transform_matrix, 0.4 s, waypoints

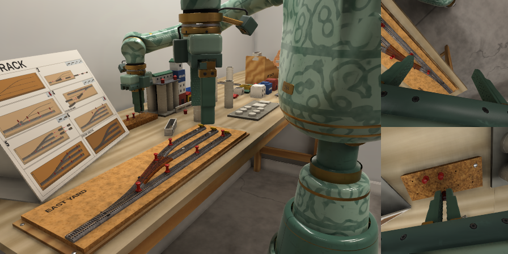R 521 -363 42, 0 0 -100, -64 -77 0, 9. L 384 191 181, 1 0 -100, 0 100 0, 110. Base. Camera 462 708 318, -10 -94 -31, -99 12 -3
right matrix: 0.767 -0.642 -0.002 0.521 -0.642 -0.767 -0.003 -0.363 0.000 0.004 -1.000 0.042; gripper: 0.009
left matrix: -1.000 -0.001 0.006 0.384 -0.001 1.000 0.005 0.191 -0.007 0.005 -1.000 0.181; gripper: 0.110
base: 0.000 0.000 0.000

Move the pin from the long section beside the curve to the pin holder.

right matrix: 0.770 -0.638 0.000 0.521 -0.638 -0.770 -0.004 -0.362 0.002 0.004 -1.000 0.040; gripper: 0.000
left matrix: -1.000 -0.001 0.007 0.384 -0.001 1.000 0.005 0.191 -0.007 0.005 -1.000 0.181
